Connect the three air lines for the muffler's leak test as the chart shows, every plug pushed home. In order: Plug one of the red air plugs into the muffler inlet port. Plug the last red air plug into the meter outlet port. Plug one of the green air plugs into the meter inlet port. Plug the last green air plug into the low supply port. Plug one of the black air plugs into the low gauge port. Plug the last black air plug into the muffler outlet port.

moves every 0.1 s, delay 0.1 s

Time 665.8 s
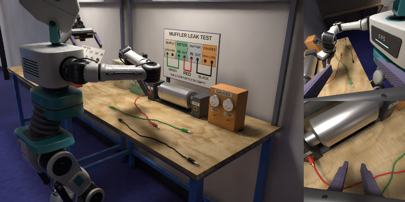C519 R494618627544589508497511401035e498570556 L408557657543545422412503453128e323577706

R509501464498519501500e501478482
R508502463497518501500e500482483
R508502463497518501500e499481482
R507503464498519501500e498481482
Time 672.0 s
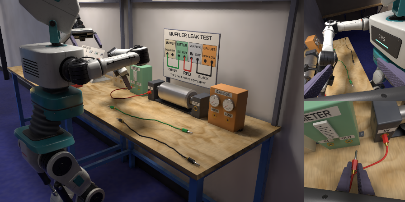C519 R462625679526588540548524415015e484557588 L407557657543546422412503453128e323577706

R510512512503488500500
R507507505
R503502501501498500500
hold
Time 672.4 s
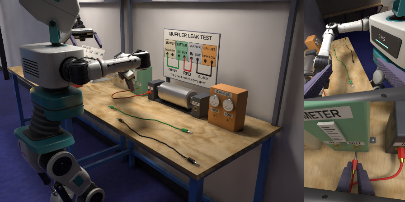C519 R466630685519586547562527426015e486562587 L408557657543546422412503453128e323577706

hold
hold
hold
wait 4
R501500502
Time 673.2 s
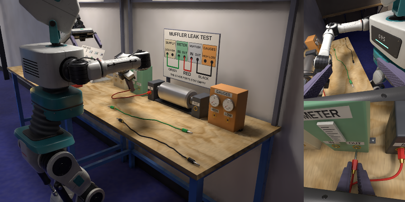C519 R466630685519586548562527426015e486562586 L408557657543545422412503453128e323577706

R503501503
R504501504
R504500504500500501500
R505500504
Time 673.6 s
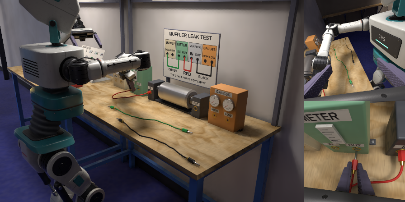C519 R467630686519586548562527426015e486562587 L408557657543545422412503453128e323577706

R507500506
R508500507
R512500510
R516501513
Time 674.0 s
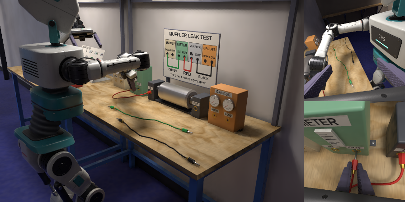C519 R469630688518586547562528426016e485563587 L407556657543546422412503453128e323577706

R513502511
R512501509500500499500
R514501511
R514501511
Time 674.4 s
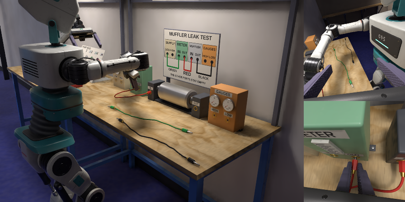C519 R472630691517587547562527427015e484564589 L407556657543546422412503453128e323577706

R510501508
R505501504
R502501501
R500501499
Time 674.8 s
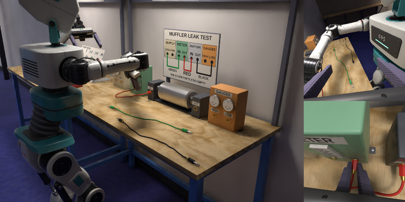C519 R474630692518586547562527427015e484564589 L407557657543546422412503453128e323577706

R498500498
R498500498
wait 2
R499500499
R500501500500500500521
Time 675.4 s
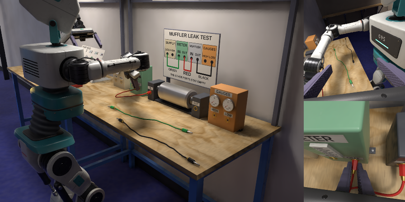C519 R474630692519586548562528427015e485564589 L408557658543545422412503453128e323577706

hold
hold
hold
hold
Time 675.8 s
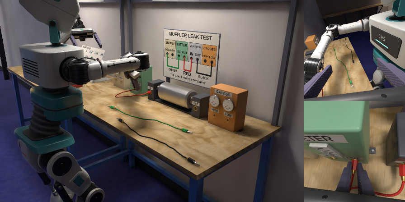C519 R474630692518586548562528427021e485564589 L408557657543545422412503453128e323577706

hold
R499499500
R498496497
R495491493
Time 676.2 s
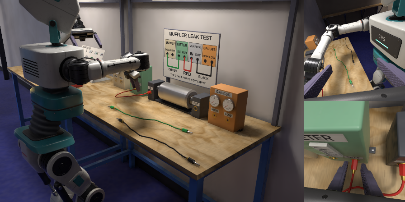C519 R473630692518586548562527427036e485564589 L408557657543545422412503453128e323577706

R492487489500495499500
R489484486500489498500
R489483484500485498500e510489482
R488484483500482497500e510489480
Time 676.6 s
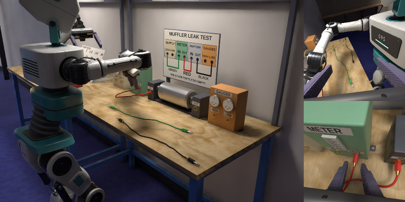C519 R469624686515585550570526434036e487561584 L408557657543545422412503453128e323577706

R487487481500481497500e510493479
R487490480499481497500e510496478
R489492478499481497500e509496478
R489496476500481497500
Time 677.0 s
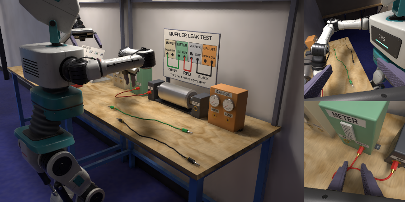C519 R464619678505585553587522456036e492558575 L408557657543545422412503453128e323577706

R489500476500481497500
R490501476500481497500
R490502475500481497500
R491503475500481497500
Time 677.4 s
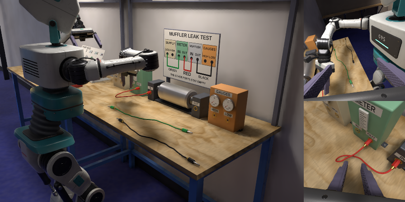C519 R460618667494585553597517483036e495558565 L408557657543545422412503453128e323577706

R491503475499481497500
R490502474499481497500
R490503474500481497500
R491504474500481497500
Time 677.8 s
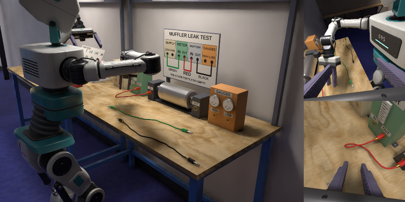C519 R456619656484585550599512512036e498560555 L408557657543545422412503453128e323577706

R491506475500481497500
R490507475500481497500
R490508475499481497500e501503486
R491510476499481497500e500501489
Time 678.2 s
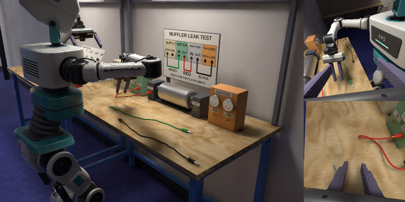C519 R452622645474586544592507539036e498562547 L408557657543545422412503453128e323577706

R490512477500481497500
R491512478500481497500
R492511479500481497500
R492511481500482497500
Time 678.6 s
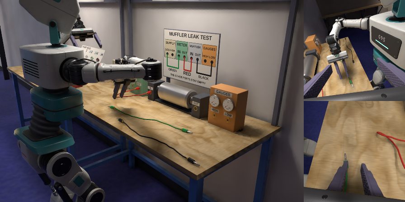C519 R448627635467587536577503564036e499564542 L408557657543545422412503453128e324578706

R494509485500484497500
R496507489500488497500
R498504494499494499500
R499501498499498500500
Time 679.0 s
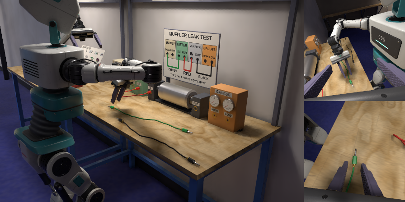C519 R445631629464589529562500578036e498566540 L408557657543545422412503453128e324577706

hold
hold
R497507505500500500494
R494514509
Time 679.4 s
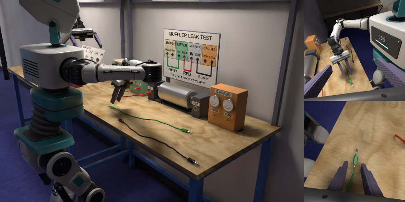C519 R445631629464589528562501579036e498566541 L408557657543545422412503453128e324577706

R491520511501501499500
R491522510
R494519506
R498514502
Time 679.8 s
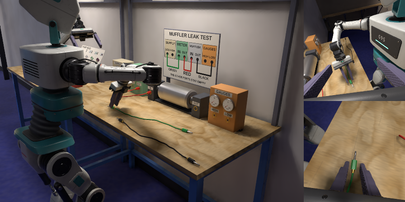C519 R441640633464589528562500578030e498570547 L408557657543546422412503453128e324577706

R500507500
hold
hold
R500501500500500500470
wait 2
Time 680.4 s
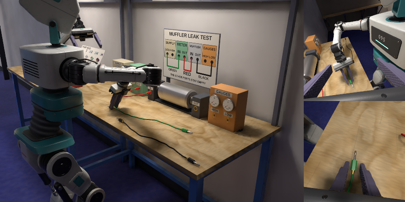C519 R441642634464589529562499578030e498572548 L408557657543545422412503453128e324577706

hold
hold
hold
hold
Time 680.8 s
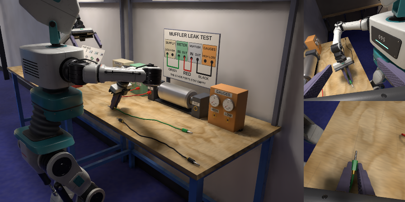C519 R441642633464589529562500578015e498571547 L408557657543545422412503453128e324577706

hold
R501494503
R501486506500501500500
R500478509500506501500e500486505
R500475512500511502500
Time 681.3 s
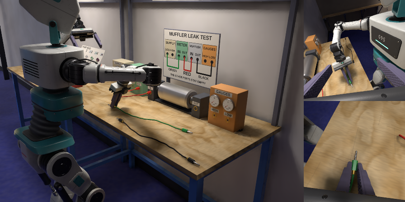C519 R441639635464589529563500578015e498570548 L408557657543545422412503453128e324578706

R500475515500515503500
R500477518500517504500
R501480521501518505500
R502484524501519505500
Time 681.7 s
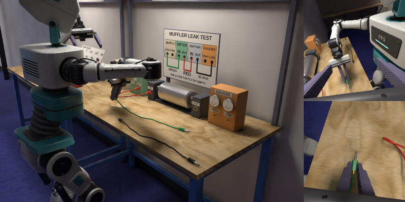C519 R441629641468588536578503563015e498565551 L408557657543545422412503453128e324577706

R502488526500519504500
R503491528500519504500
R502495529501519504500
R502497529501519504500
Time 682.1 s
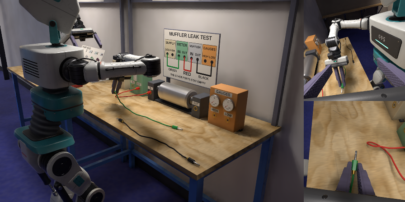C519 R442623652473586544592509539015e497562557 L408557657543546422412503453128e324577706

R502498528500519504500
R503499529500519504500
R503500529501519504500
R503500528501519504500
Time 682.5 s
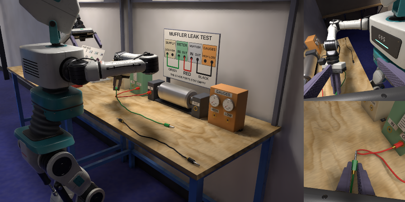C519 R443622665482584551598514511015e495562567 L408557657543546422412503453128e324577706

R503499528500519504500e490495525
R503499528500519504500
R503499528501519504500
R504501528501519504500
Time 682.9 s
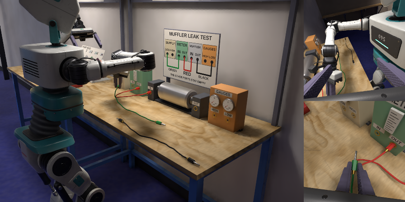C519 R445622677492583555596521483015e491561577 L408557657543546422412503453128e324577706

R505502527500519504500
R507504527500518504500
R510507525500518503500
R511509522501519504500
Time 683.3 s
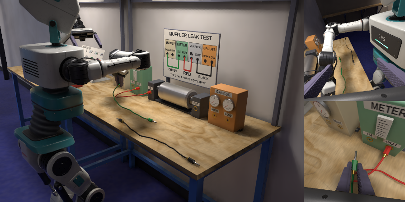C519 R447623689502583556586526457015e485562588 L408557657543546422412503453128e323577706

R512511518501519504500
R513511513500518504500
R511510508500516503500
R509507506501512502500
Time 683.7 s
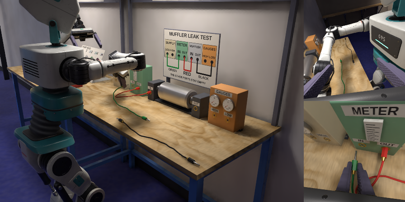C519 R452628697512584553569531435015e479565595 L408557657543546422412503453128e323577706

R504504503501507501500
R501502501500502500500
hold
R500500499
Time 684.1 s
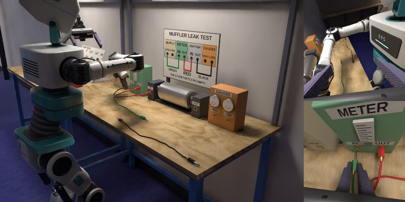C519 R454630699517583552561533428015e478567597 L408557657543545422412503453128e323577706

hold
R503500501
R505500503499500501500
R505500503
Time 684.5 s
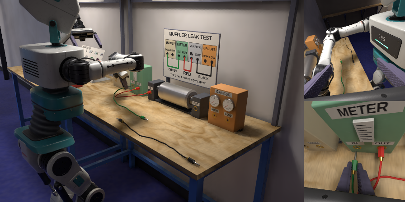C519 R455630699517584552561533428015e478567597 L408557657543545422412503453128e323577706

R504500503
R505500504
R507500506
R509500508
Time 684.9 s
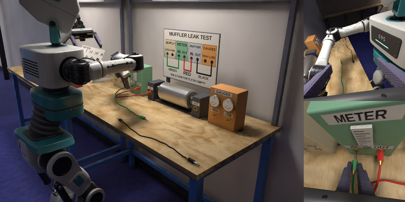C519 R457630700516584551561533427015e477567598 L408557657543545422412503453128e323577706

R510500508
R510500508
R512501509
R512501509
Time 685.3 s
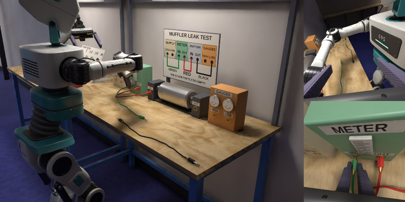C519 R460630703516584551561533427015e476568599 L407557657543546422412503453128e323577706

R513501511
R513501510
R510501508
R505501503
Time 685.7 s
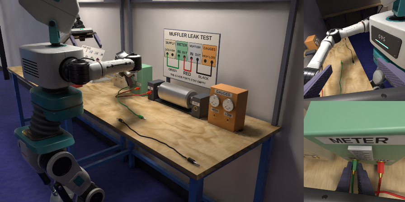C519 R463630705515585550561532427015e475568600 L407557657543546422412503453128e323577706

R502501501
R500501499
R498500498
R498500497
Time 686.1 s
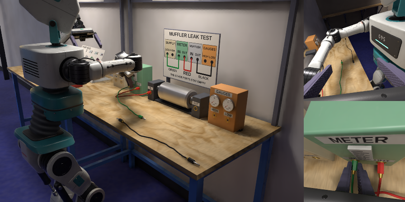C519 R463630705516584552561533428015e476568599 L408557657543545422412503453128e323577706

hold
hold
R499500499 L500500499500500500460
R500500500499500500520 L500500499500500500460
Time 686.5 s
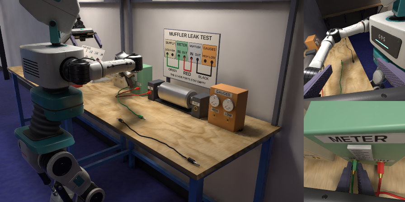C519 R463630705516584552561533428015e476568599 L408557658543545422412503453128e323577706

L500500500500500500460
R500500499500500500500 L500500500500500500460
L500500500500500500460
R500500500 L500500500500500500460
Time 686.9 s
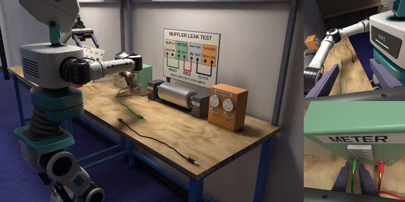C519 R463630705516584552561533428035e476568599 L408557657543545422412503453085e323577706

L500500500500500500462
R499499499
R496493493e505492496
R493484486e508487492
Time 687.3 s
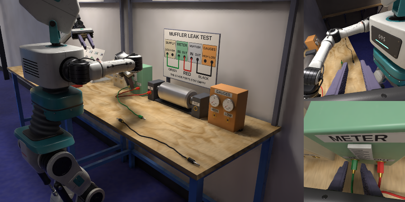C519 R462630705516584552561533428035e476568599 L408557657543545422412503453035e323577706

R490476475499503500500e511481487
R492473465498506500500
R502477458498508500500
R514483455497509500500
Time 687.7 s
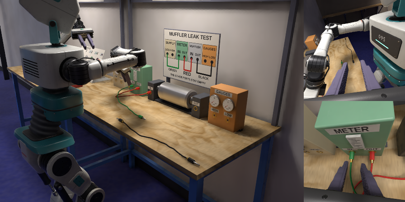C519 R459619693519584550557532424035e480561594 L408557657543545422412503453035e324577706

R523490454497509500500
R528494455497509500500 L500500500
R530496455497510500500
R530495456496510500500
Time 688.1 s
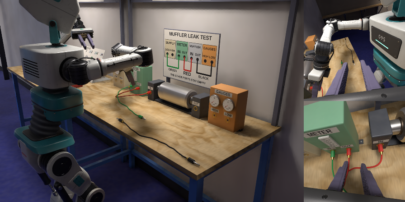C519 R469615673526586545546529416035e489556580 L408557657543545422412503453035e324577706

R530495456496510500500e513493465
R530496455497510500500e511493463
R530496455497510500500
R529495456497510500500
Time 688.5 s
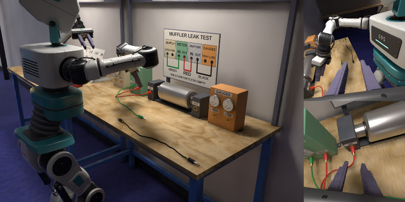C519 R482613654532587537533526409035e495554564 L408557657543545422412503453035e323577706

R529495456497510500500
R529495455497510500500
R529495455497509500500
R529495456497509500500e499498461
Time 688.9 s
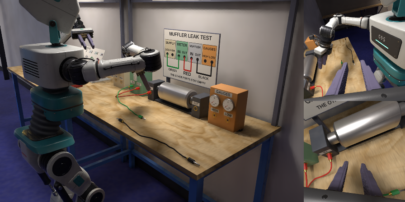C519 R495611634537588529520523405035e498554547 L408557657543545422412503453035e323577706

R529495456497510500500
R529495456497510500500
R529496455497510500500
R529495455497510499500
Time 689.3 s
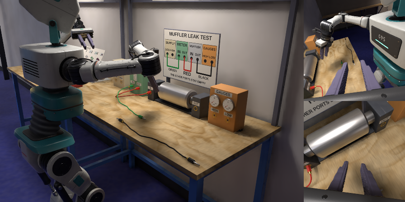C519 R507609615540589520506520402035e496555530 L408557657543545422412503453035e323577706

R528495456497510499500
R528495456497509500500
R529495455497509500500
R528495456497510500500
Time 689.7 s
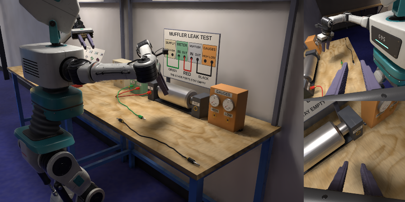C519 R520606596543590511492516402035e493558516 L408557657543545422412503453035e323577706

R526495459497510499500
R523495464497510499500
R518497472498508499500
R513498480498506500500
